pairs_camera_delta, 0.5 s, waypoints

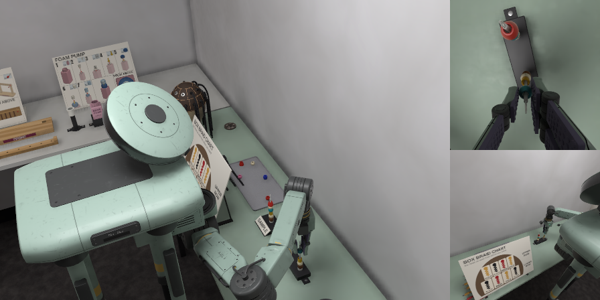R 242 315 1608, 8 82 57, 99 -13 4, 16. Base. Camera 2096, -9 -82 -57

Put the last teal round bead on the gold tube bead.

position x=+2 y=+21 z=+15 rotation rx=+0.1 ry=+0.1 rz=-0.2 grip=-16
